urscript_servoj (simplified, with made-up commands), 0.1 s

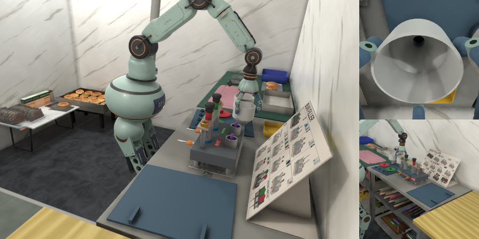R joints 1 40 92 0 43 -64, 543 -12 120, -1 0 -100, 46 89 0, 98, tips 0 -59 147, 49 27 147, -49 27 147. Torso joints 313. Base. Camera 605 -1171 543, -29 86 -41, 94 34 5
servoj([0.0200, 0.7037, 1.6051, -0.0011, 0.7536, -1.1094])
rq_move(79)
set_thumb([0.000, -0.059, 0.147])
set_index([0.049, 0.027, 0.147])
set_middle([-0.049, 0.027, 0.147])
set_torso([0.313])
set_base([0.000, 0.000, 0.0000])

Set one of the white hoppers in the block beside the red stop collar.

servoj([0.0209, 0.6861, 1.6052, -0.0019, 0.7709, -1.1096])
rq_move(106)
set_thumb([0.000, -0.051, 0.147])
set_index([0.032, 0.019, 0.145])
set_middle([-0.033, 0.019, 0.146])
set_base([0.000, 0.000, -0.0002])
